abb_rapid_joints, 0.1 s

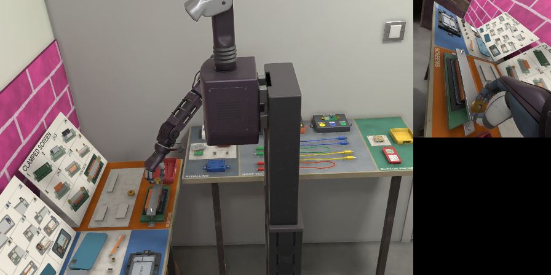R joints 18 65 -65 106 42 -23 9, 356 -215 53, 0 0 -100, 74 68 0, 21, tips 12 21 104, 20 54 105, 5 55 106, -8 34 50, -18 34 45. Torso joints 836. Base. Camera 0 1174 1072, 9 -85 -51, -100 -6 -8
MoveAbsJ [17.9,64.8,-64.9,106.5,42.0,-22.7,9.2], vmax, fine, tool0;
g_MoveTo 21.3;
Set_thumb [12.2,20.6,104.3];
Set_index [20.0,54.1,105.2];
Set_middle [5.1,54.9,105.5];
Set_ring [-8.3,33.8,49.6];
Set_little [-18.0,34.1,44.7];
Set_torso [836.4];
Set_base [0.0,0.0,0.0];

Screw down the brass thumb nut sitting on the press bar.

MoveAbsJ [2.9,60.4,-48.0,111.0,21.1,-33.1,33.8], vmax, fine, tool0;
g_MoveTo 6.3;
Set_thumb [14.1,41.1,98.1];
Set_index [18.2,43.6,101.9];
Set_middle [4.6,41.8,100.3];
Set_ring [-8.3,34.6,48.4];
Set_little [-17.9,34.8,43.4];
Set_base [-0.2,0.0,0.0];
